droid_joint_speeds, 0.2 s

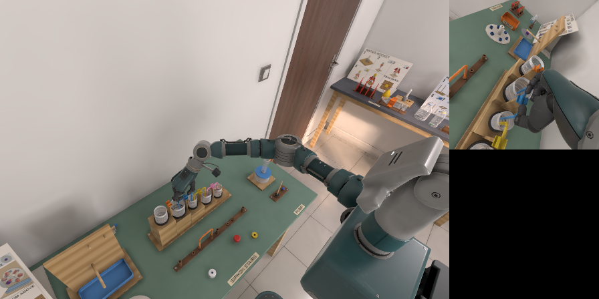R joints 79 15 -90 60 111 -57 -55, 610 82 175, 0 1 -100, 1 100 1, 13, tips 17 27 105, 17 67 106, 6 43 74, -10 40 66, -21 39 60. Torso joints 761. Base. Camera 138 408 1005, 47 -54 -69, -70 -71 8

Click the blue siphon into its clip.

[0.00, -0.02, 0.01, -0.04, 0.01, -0.02, -0.01, 0.86, -0.001, 0.005, 0.000, 0.000, 0.000, 0.000, 0.000, 0.000, 0.000, 0.000, 0.000, 0.000, 0.000, 0.000, 0.000, -0.002, 0.000, 0.000, 0.00]
